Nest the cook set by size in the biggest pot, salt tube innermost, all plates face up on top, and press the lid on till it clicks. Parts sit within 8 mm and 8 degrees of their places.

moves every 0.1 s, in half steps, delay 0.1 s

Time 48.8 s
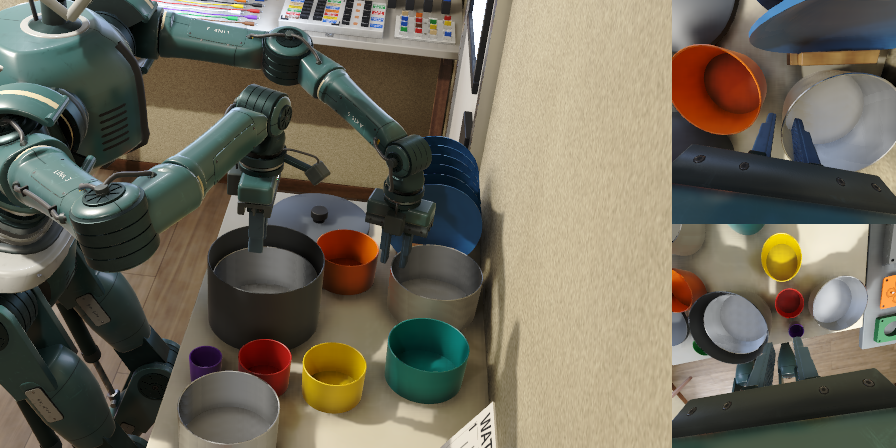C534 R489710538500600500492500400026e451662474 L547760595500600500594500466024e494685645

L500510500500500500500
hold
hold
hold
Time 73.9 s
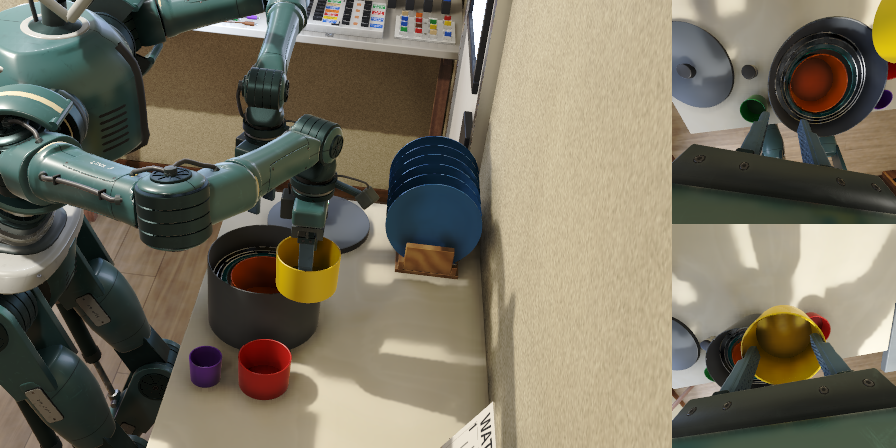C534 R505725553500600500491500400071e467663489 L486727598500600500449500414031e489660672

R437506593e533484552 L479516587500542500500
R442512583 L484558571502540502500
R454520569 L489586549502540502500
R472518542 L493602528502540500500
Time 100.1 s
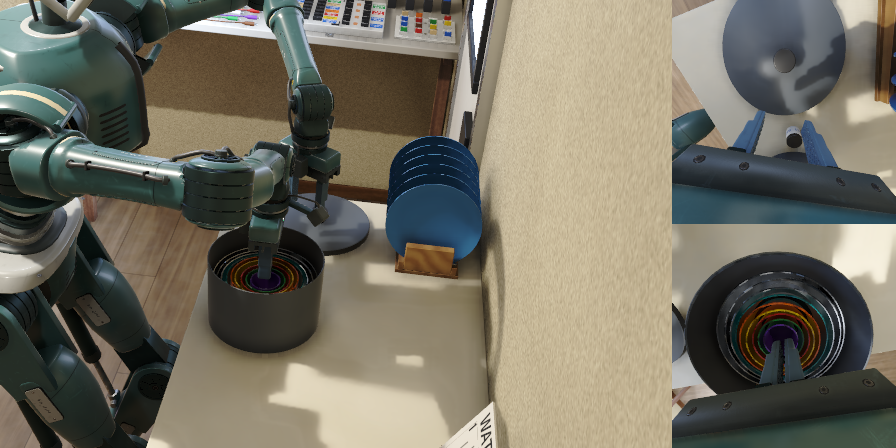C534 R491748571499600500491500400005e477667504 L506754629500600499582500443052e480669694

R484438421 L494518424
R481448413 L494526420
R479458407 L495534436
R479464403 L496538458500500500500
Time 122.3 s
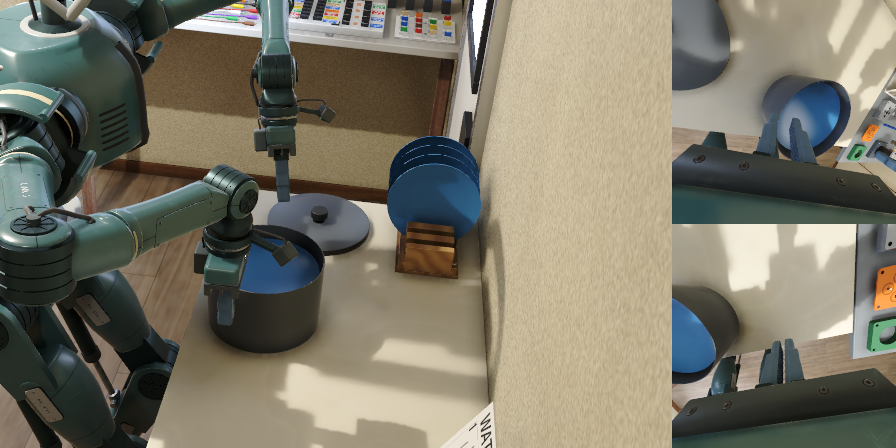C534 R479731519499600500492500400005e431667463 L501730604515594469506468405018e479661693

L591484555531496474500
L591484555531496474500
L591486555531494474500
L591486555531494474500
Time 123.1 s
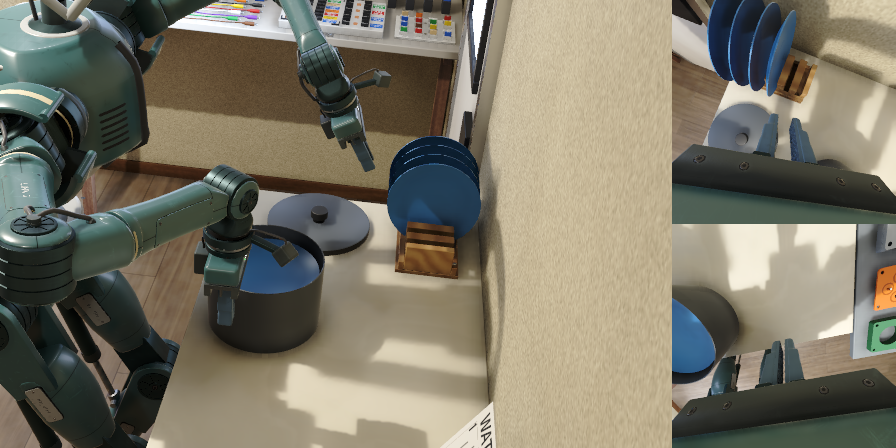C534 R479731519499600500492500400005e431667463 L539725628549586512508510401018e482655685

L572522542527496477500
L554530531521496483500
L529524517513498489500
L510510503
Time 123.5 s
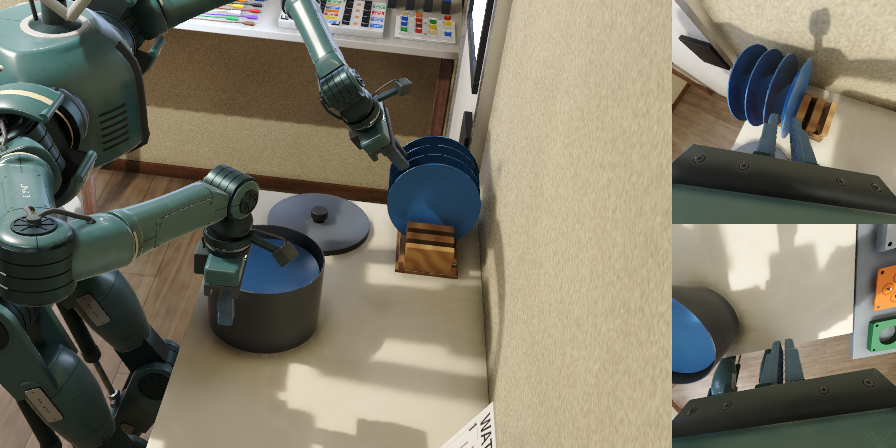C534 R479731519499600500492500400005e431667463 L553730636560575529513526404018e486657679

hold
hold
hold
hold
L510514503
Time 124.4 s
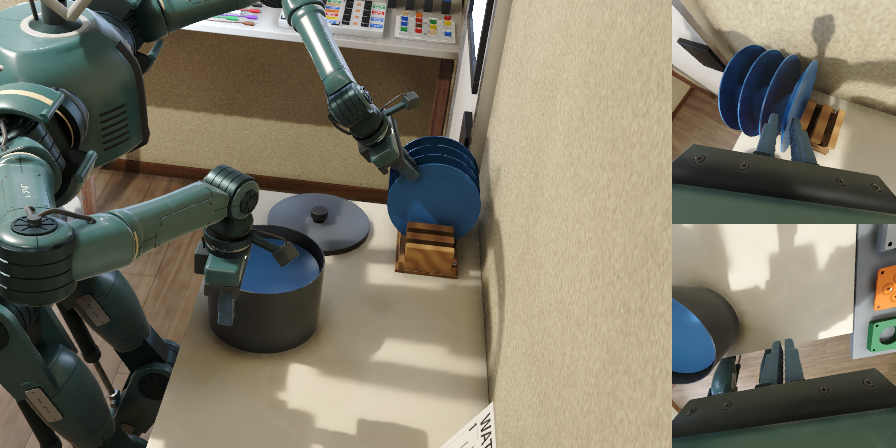C534 R479731519499600500492500400005e431667463 L557736637560574529514527405014e487661678

L506506502
hold
L500496504
L500478504
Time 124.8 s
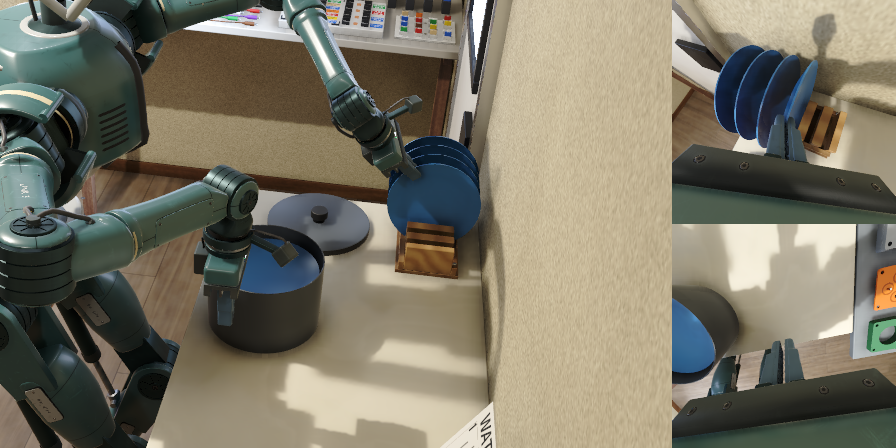C534 R479731519499600501492500400005e431667463 L557736637560574530514527405002e487661677

L500456504
L500420502
L496400498496502498500
L479408485488504505500
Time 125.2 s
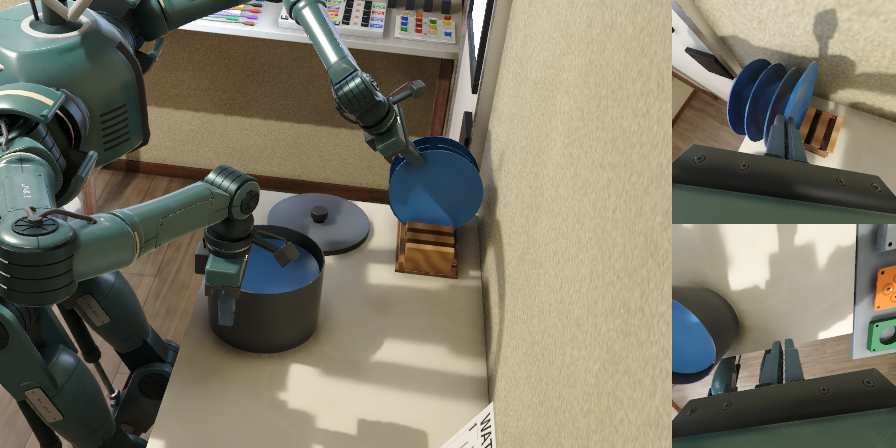C534 R479731519499600500492500400005e431667463 L557723637560574529513527405002e485655679

L464430472478504509500
L448450463471506514500
L438466457469508516500
L431480454467508516500
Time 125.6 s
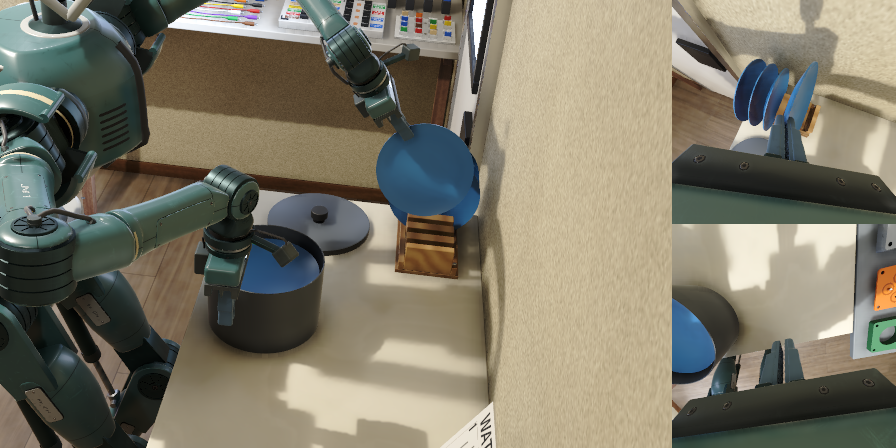C534 R479731519499600501492500400005e431667463 L547712630554583512507509401002e479651687

L431488452467508516500
L429494450467506516500e480504533
L427500450467506516500e481506529
L427502450467508516500e484514531
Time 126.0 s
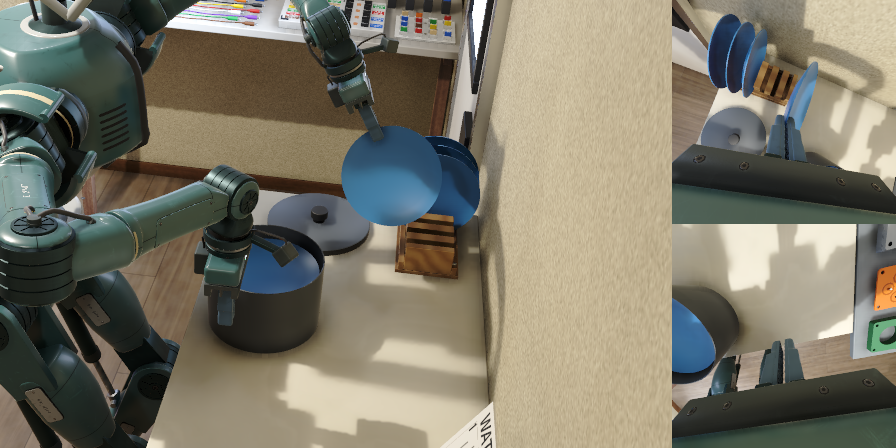C534 R479731519499600501492500400005e431667463 L533710620544589489503486401002e475652693

L427504450465508516500e485520529
L427506452465508518500e487522527
L427508452467508518500
L427508450467508516500
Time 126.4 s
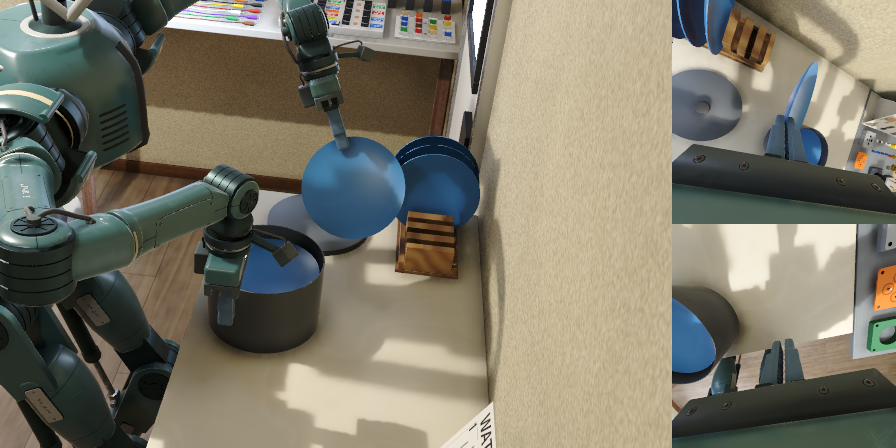C534 R479731519499600501492500400005e431667463 L517711610532588464501462407002e473656699

L427510450467508516500
L427512452465508516500
L429516454467508516500
L432522456467508516500e495534514
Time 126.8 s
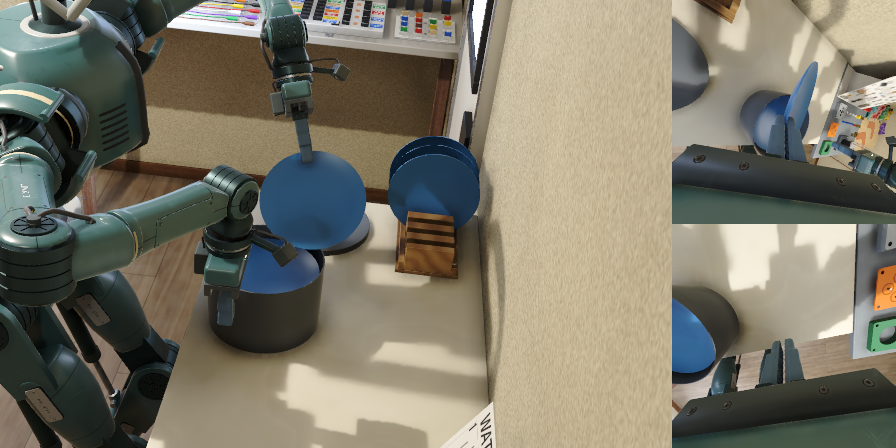C534 R479731519499600501492500400005e431667463 L504713601522581445501443418002e471661702

L436530457467508516500e497538512
L446544465465508516500e495550514
Re500490502 L461554474469508516500
L479564487480506509500
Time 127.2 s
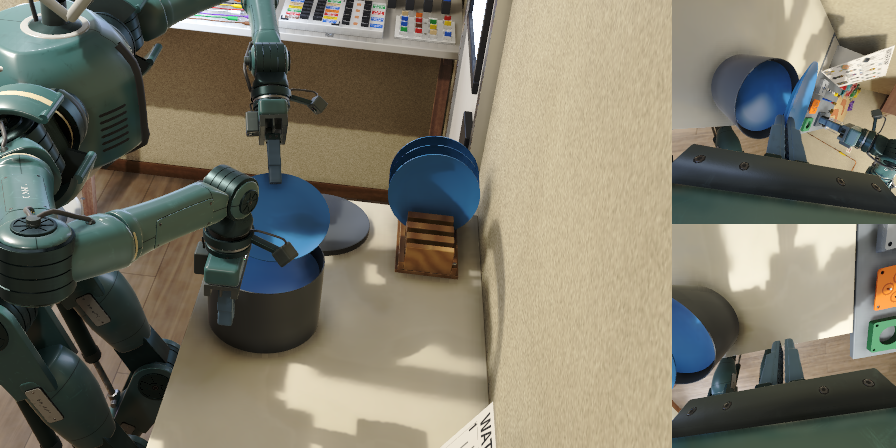C534 R479731519499600501492500400005e431667463 L491722592508565425505424435002e470673705

L492564494
L498542498
L500516500
hold
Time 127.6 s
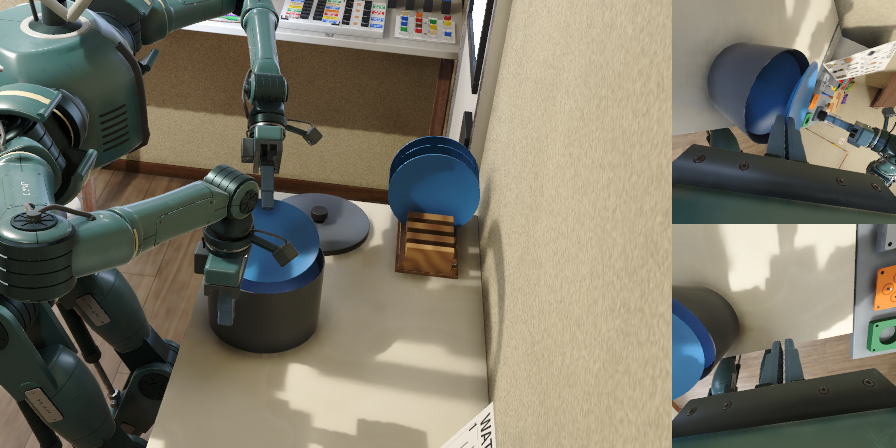C534 R479731519499600501492500400005e431666463 L490731591507563422505422437002e471678705

hold
L502514500496500500500
L504530500492500500500
L504540502490500501500
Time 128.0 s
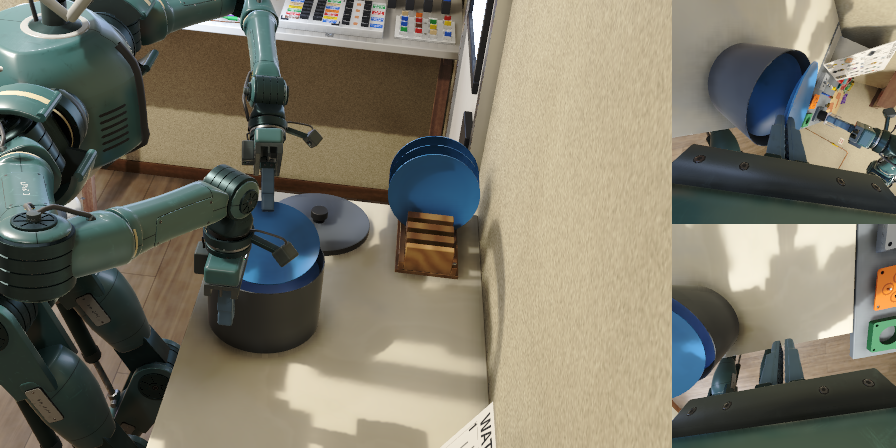C534 R479731519499600501492500400005e431666463 L490734591506561421505421439002e471680705

L502538502492500498500
L498536500492500498500
L498536500492498500500
L500526500e502508498
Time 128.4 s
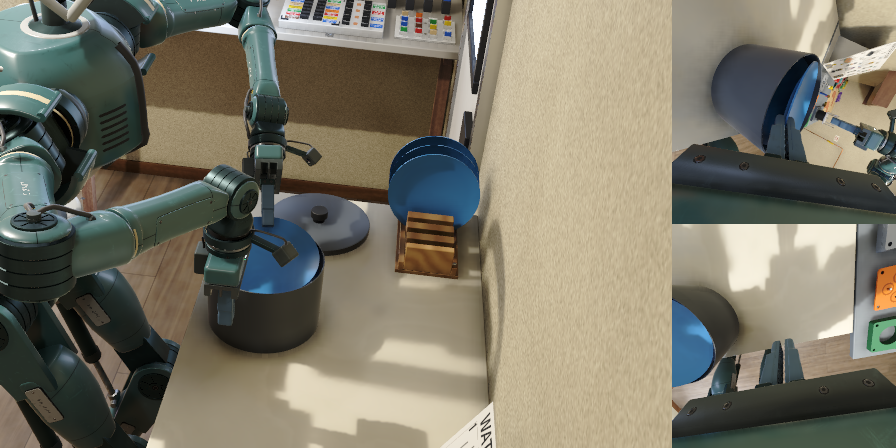C534 R479731519499600501492500400005e431666463 L490742591507556418505417444002e470686705

L500514500500500500510e506498494
L500502498514502501500
L500500498526500503514
L500502500536500504500
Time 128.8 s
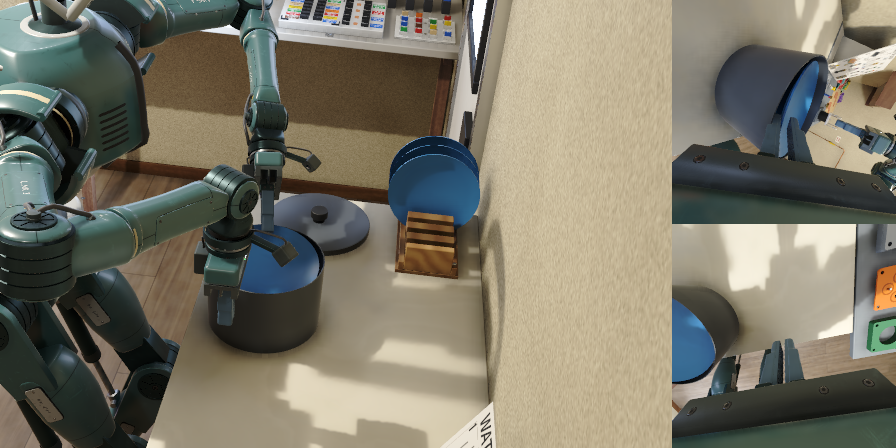C534 R479731519499600501492501400005e431666463 L490743591506560421505420440015e472685704

L500504502538498504500
L500500504540498504500
L501496510538500502500
L501486516536500502500
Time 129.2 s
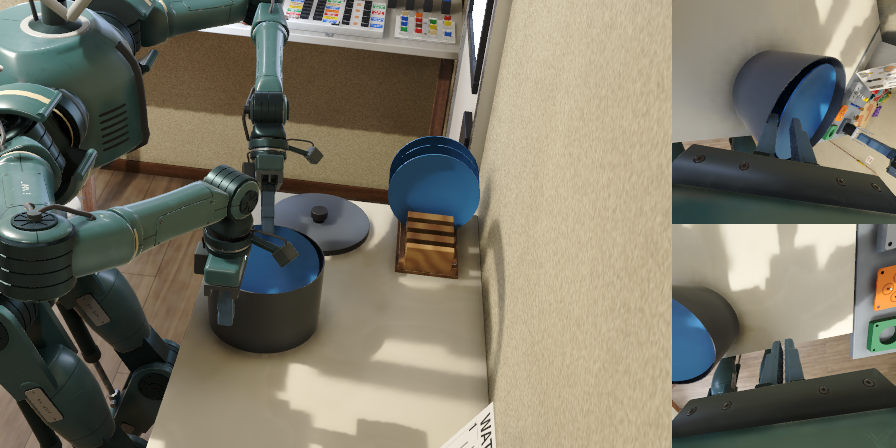C534 R479731519499600501492500400005e431666463 L490743591505582442507442419018e480677695

L501474520530500502500
L505460528520498499500
L512450539512498493500
L533456550515496485500e477458523
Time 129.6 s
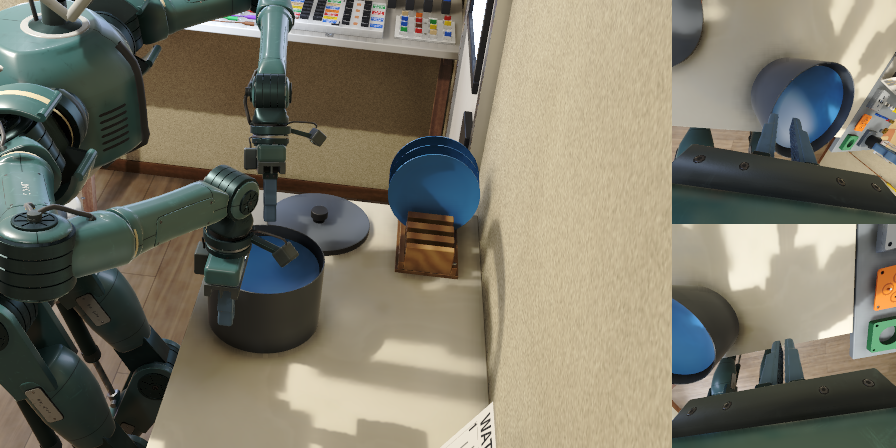C534 R479731519499600501492500400005e431666463 L491737596505590456508455411018e481670692

L553468559523494477500
L567478563527492473500
L571486564526492471500
L573492562526492471500
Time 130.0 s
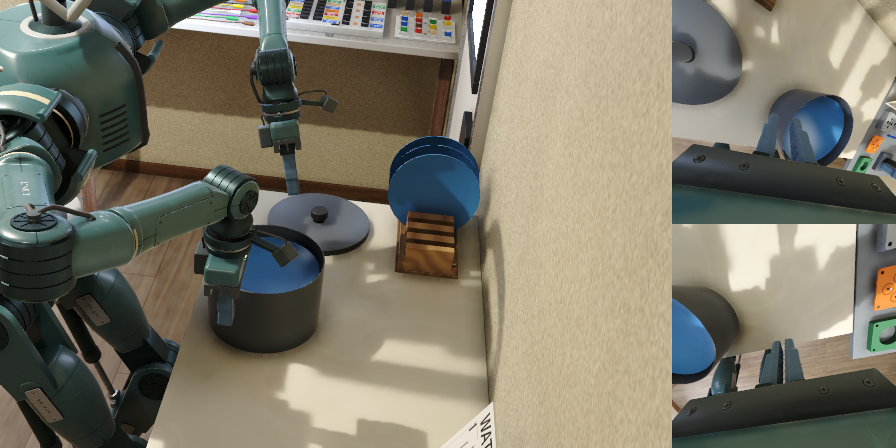C534 R479731519499600501492500400005e431666463 L504731610525593473505471404018e477662696

L573492562527492473500
L575492562527492473500e496482498
L575492562526492471500
L575494560526492471500
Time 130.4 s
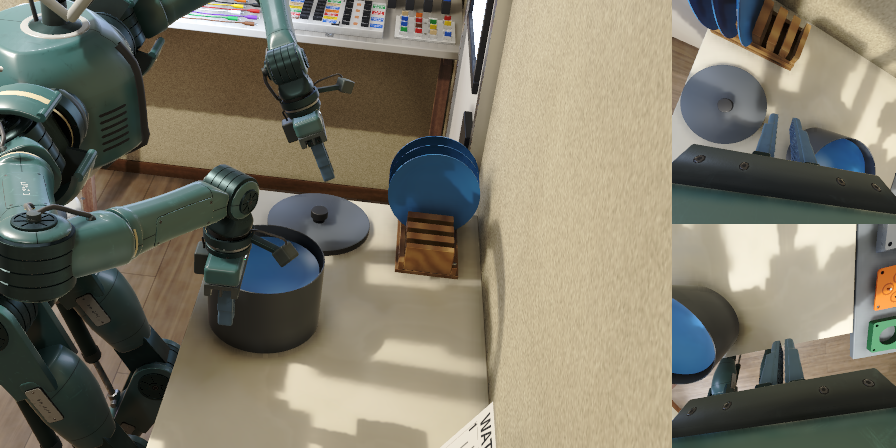C534 R479731519499600501492500400005e431666463 L520729623544589492506488401018e476659696

L573496560527492473500
L575498560527490473500
L575502558524492471500
L573510554524492471500
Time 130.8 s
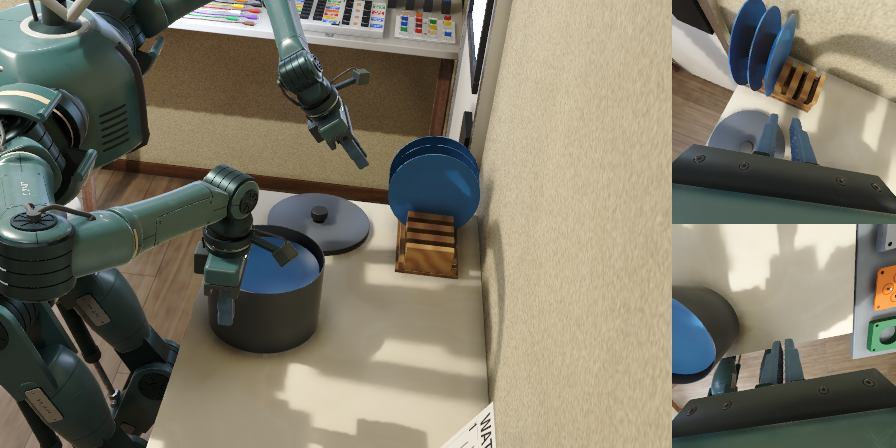C534 R479731519499600501492500400005e431666463 L536729635561578511512505401018e477659695

L571516550527492473500
L560522541523492475500
L546524530519494479500e521518477
L525518515e513506483
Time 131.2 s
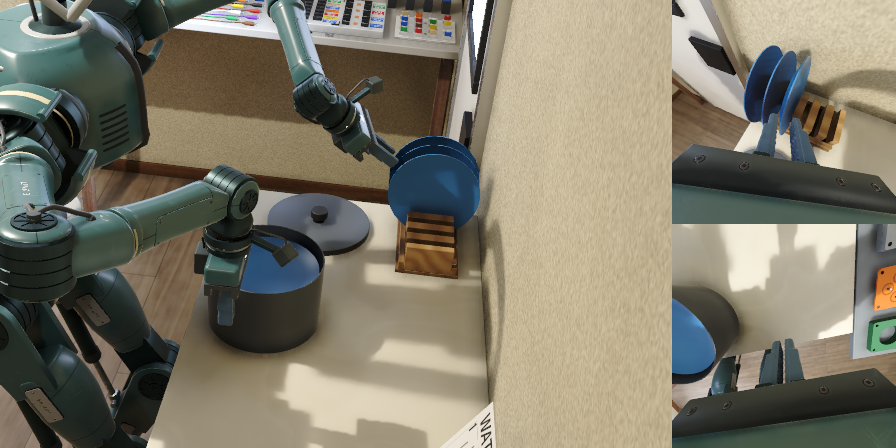C534 R479731519499600501492500400005e431666463 L548733644573563527519519404018e481663690

L510506503504500496500
hold
hold
L512510503
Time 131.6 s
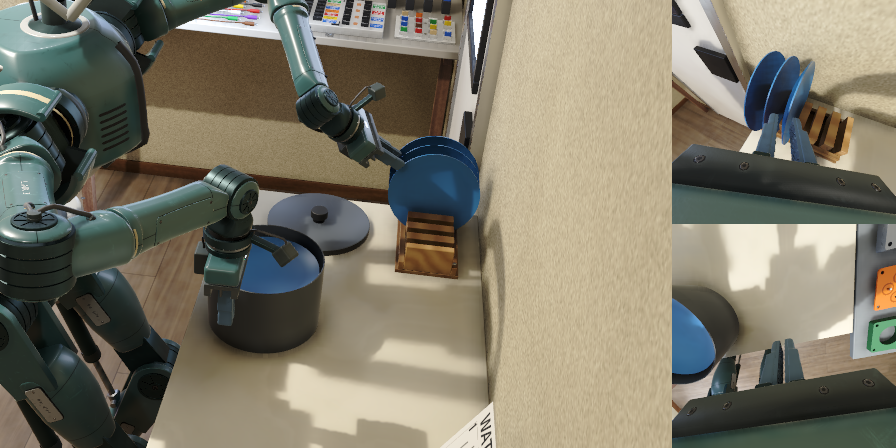C534 R479731519499600501492500400005e431666463 L549734645574561528519520404018e482663689

L524520507502500500500
L526524509
L522520507500500500482
L514512505
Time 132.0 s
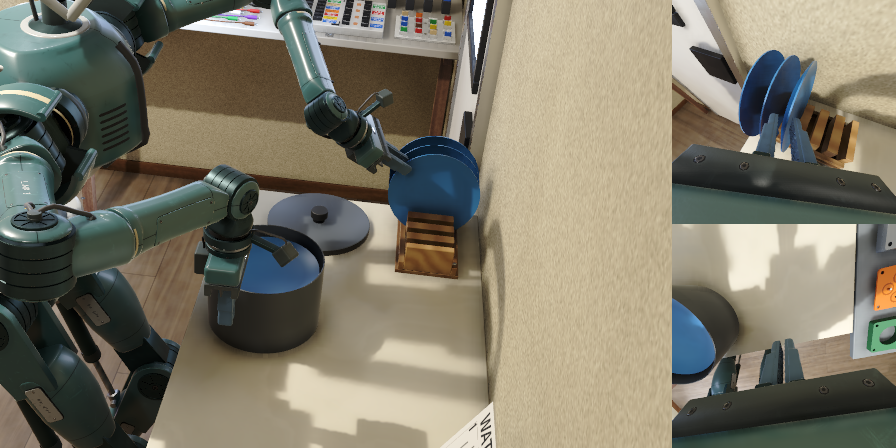C534 R479731519499600501492500400005e431666463 L554738646574561528519521404018e483665688

L508506504
L502500504
L502494504
L502476504
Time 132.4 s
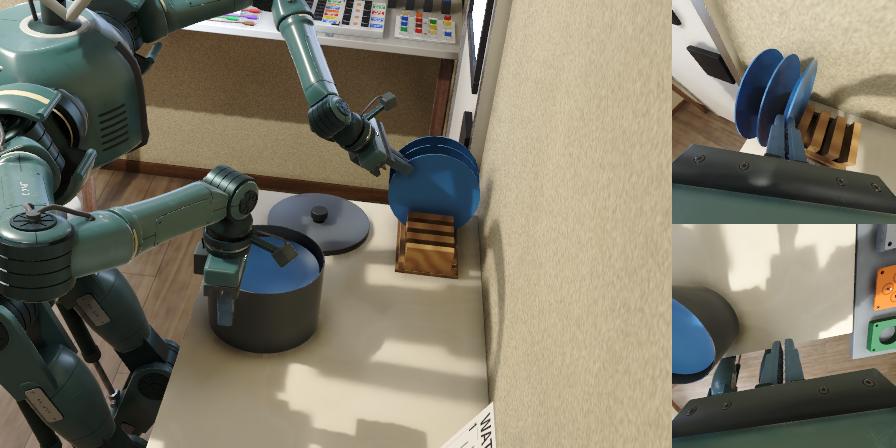C534 R479731519499600501492501400005e431666463 L555739646574561529519521404002e484666687

L502452504
L500414502
L492394496496500498500
L477398477484504503500
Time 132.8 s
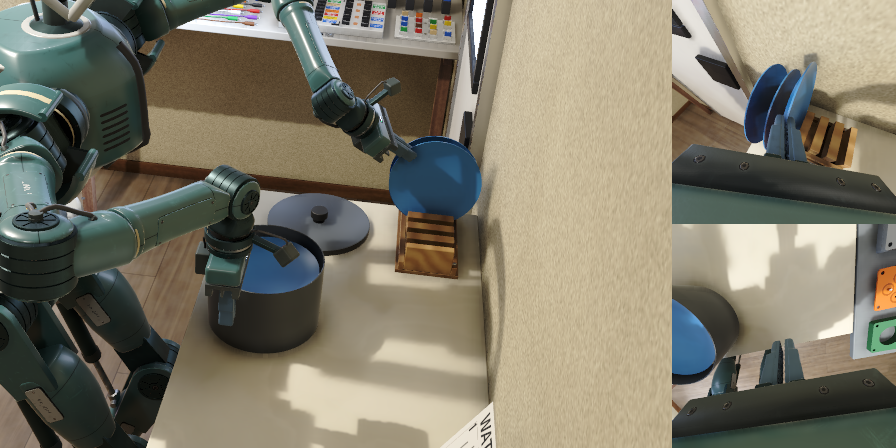C534 R479731519499600500492500400005e431666463 L555725647573561529520522404002e481659690

L462426462475510513500
L450452457471510518500
L441470451469510520500
L437482445469512520500
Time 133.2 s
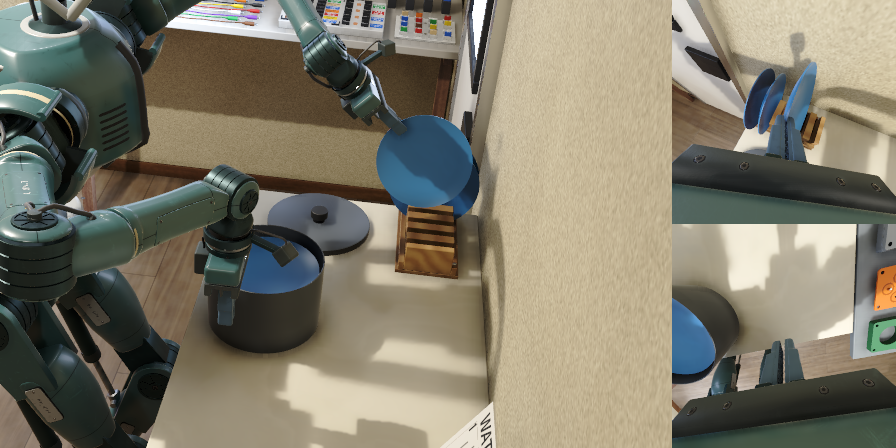C534 R479731519499600501492500400005e431666463 L545714638567574511512504401001e474654696

L435486441469512520500
L433492441469512520500e483498517
L433496441467512520500e485500515
L433500441467512520500
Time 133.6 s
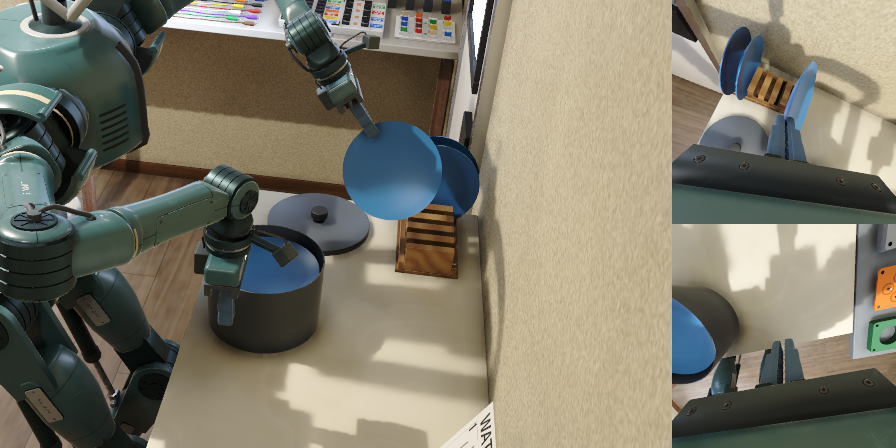C534 R479731519499600501492500400005e431666463 L532712626555582487504482402001e470654700

L431502442467512522500
L431504442469512522500
L431504442469512520500
L431506442469512520500
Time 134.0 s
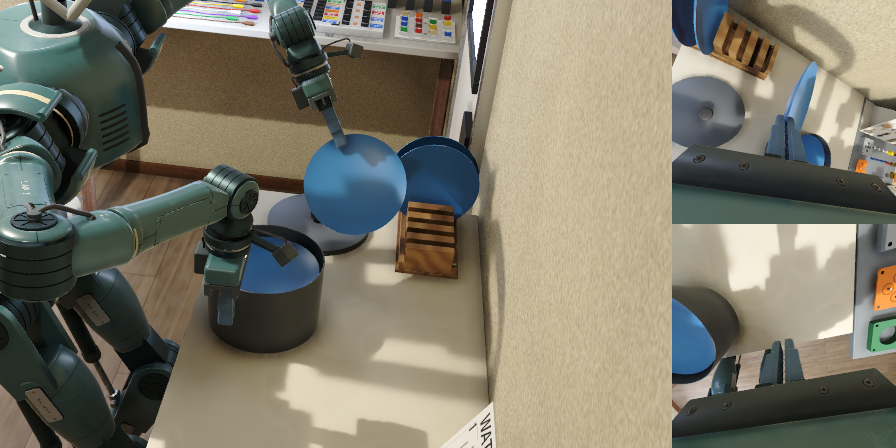C534 R479731519499600501492500400005e431666463 L519712615543584467501463407001e469656703

L431506442467512520500
L431508442467512522500
L431512444467512522500e502524504
L433518445469510520500e504524504
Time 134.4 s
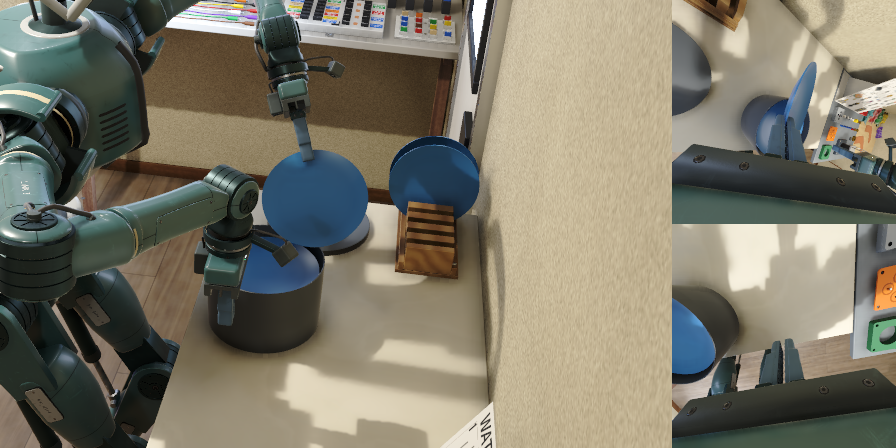C534 R479731519499600501492500400005e431666463 L503714601525578442501440420001e469662705

L435526449469510520500e506536504
L446540457467512520500e506546502
L460554468469512520500
L477566481481508513500
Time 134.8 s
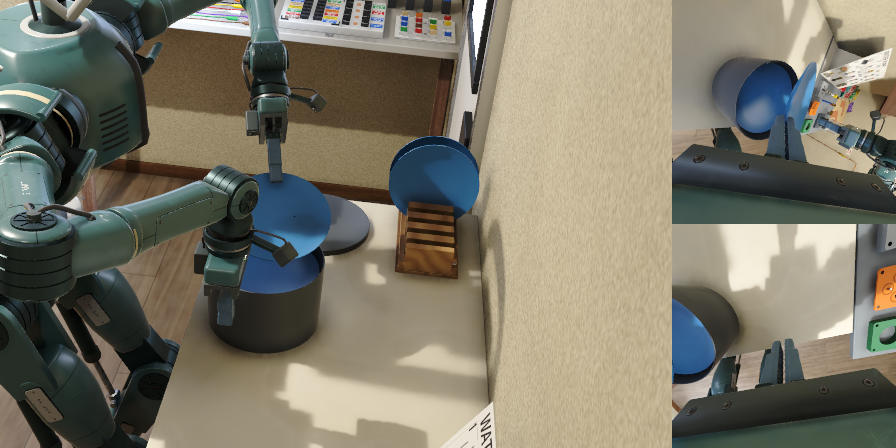C534 R479731519499600501492500400005e431666463 L491722592509565425505424435001e470671705

L490566493
L498544500
L500516502
hold
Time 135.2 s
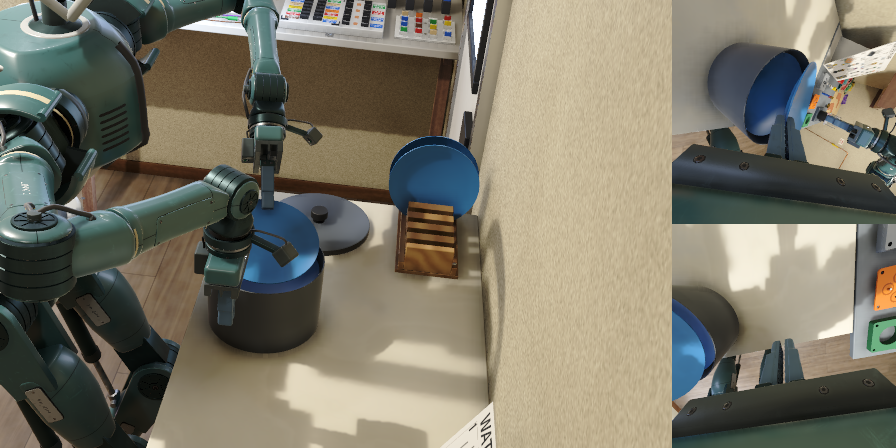C534 R479731519499600501492500400005e431666463 L490731591507563423506422437001e472677705

hold
L502514500494500500500
L504530502490500499500
L504538504490500499500
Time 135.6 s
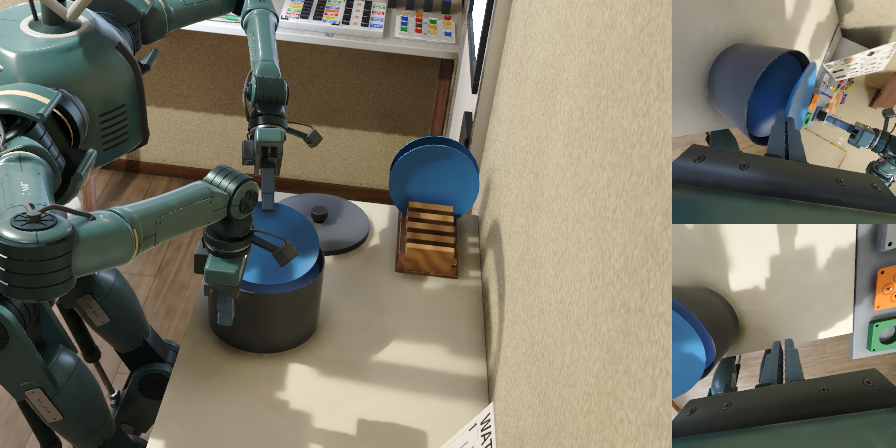C534 R479731519499600501492500400005e431666463 L490734591507560421505420440001e471679705

L502536502490500499500
L500536500490500501500
L500536502490500501500
L500524502
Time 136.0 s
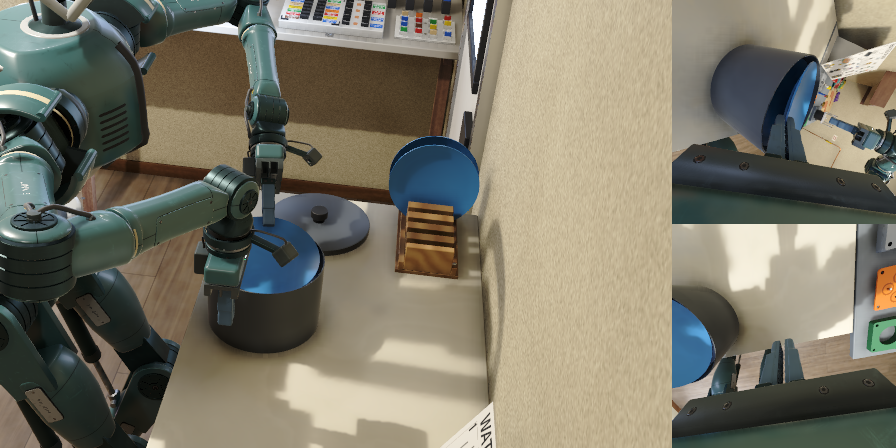C534 R479731519499600501492500400005e431666463 L491742592507555417505416445001e470685706

L498514500500500500510
L498502496512500499500e517480483
L498500496526500503514
L500502498536500504500
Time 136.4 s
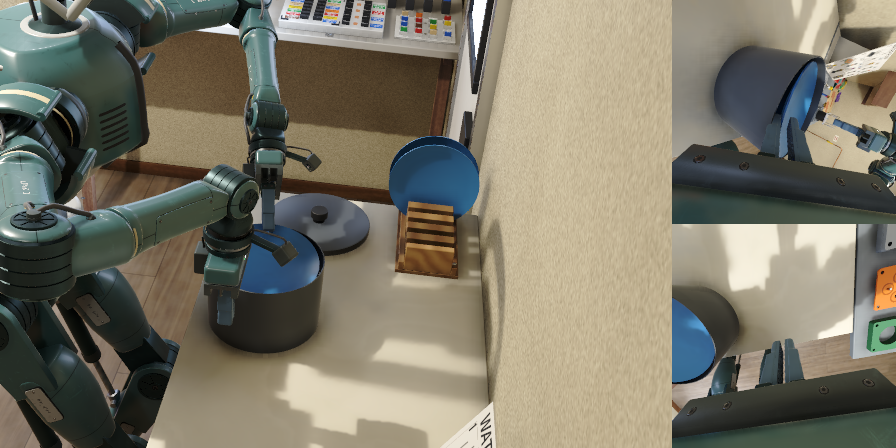C534 R479731519499600501492501400005e431666463 L491743591507561421505421439018e473682703

L500504502540498504500
L500502504540498504500
L499498510538500504500
L499486516534500504500
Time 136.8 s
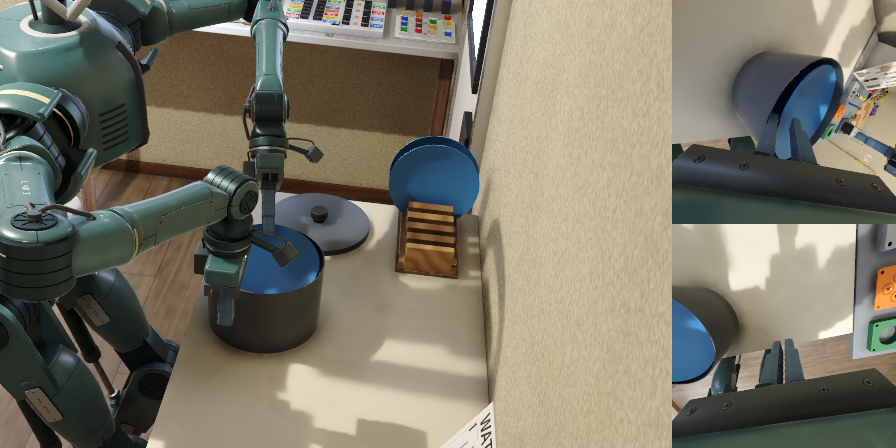C534 R479731519499600501492500400005e431666463 L491743591505581441507441420018e480676695

L499474522530500502500
L506460532520498497500e494452500
L514450543514498493500
L533454556515496485500
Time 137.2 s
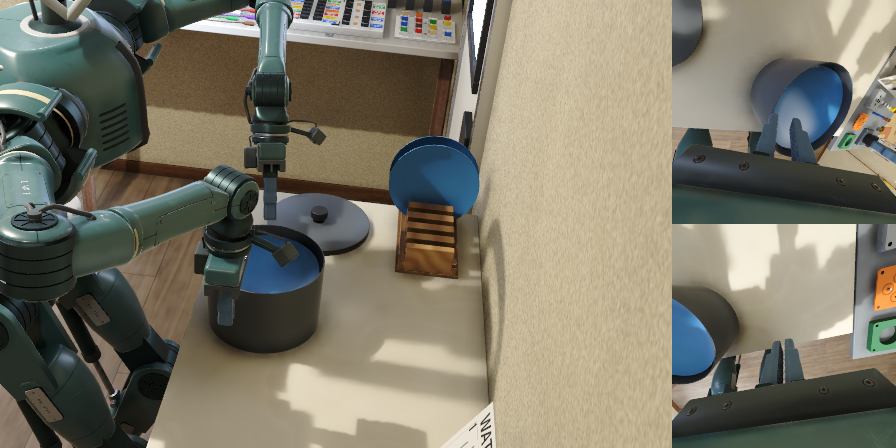C534 R479731519499600501492500400005e431666463 L492736598507589455507454411018e479666694

L552466567523492477500
L568480573527492473500
L572488574527492473500
L574492574527492473500e485480511
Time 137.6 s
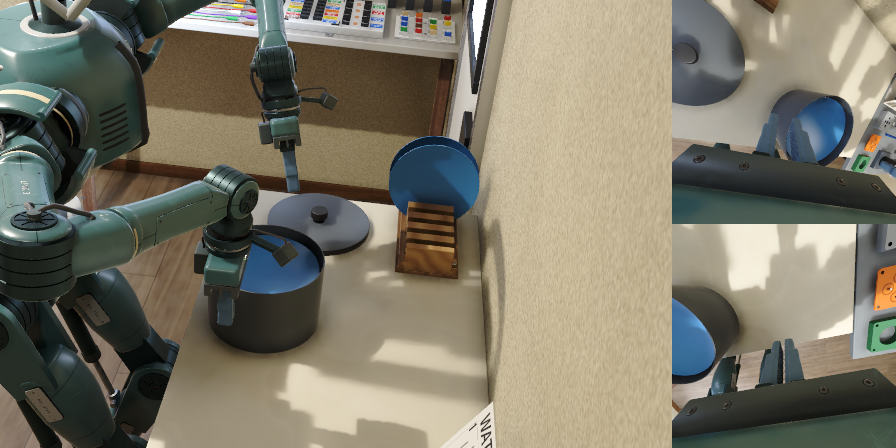C534 R479731519499600501492501400005e431666463 L504731612525593471505469405018e474661699

L576492572526490471500e488482507
L576494572526490471500e490488507
L574494572527490473500e494494504
L574492572529492472500e496494502
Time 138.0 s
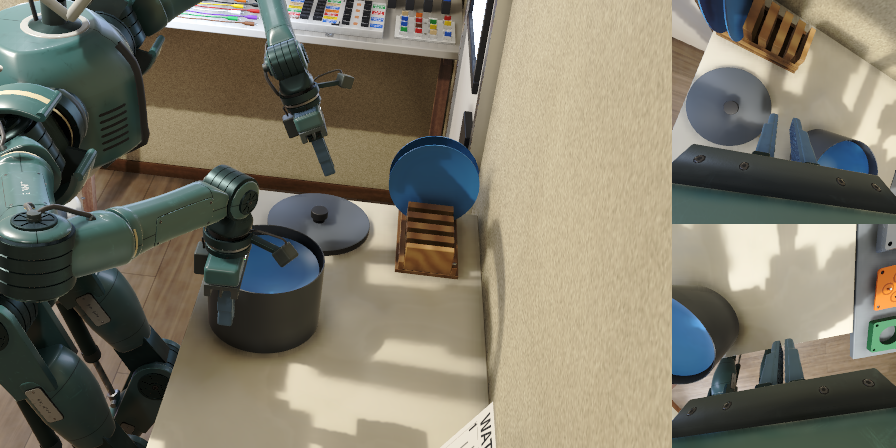C534 R479731519499600501492500400005e431666463 L520729628544589491507487401018e472659701

L576494572529492472500e500498500
L576498570526492471500e502502498
L576502568526492471500
L574508566527492473500
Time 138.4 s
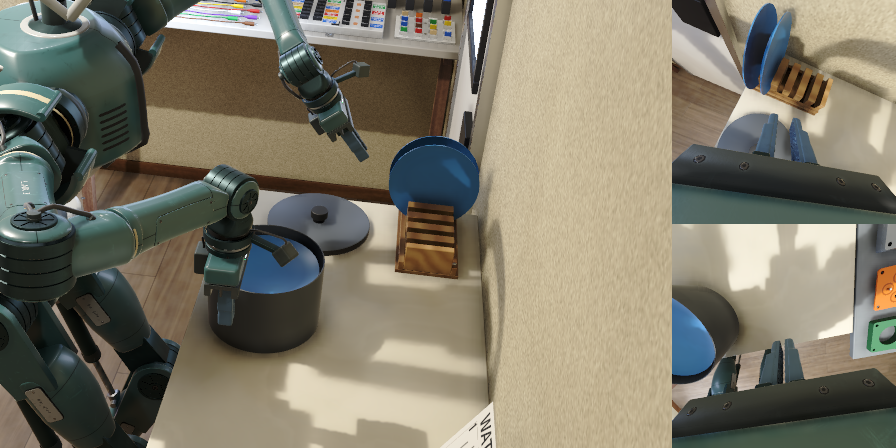C534 R479731519499600501492500400005e431666463 L534729641560580508511502401018e472658701

L573516560527490473500
L565524549523492475500
L550528533519494479500
L527518517511496487500
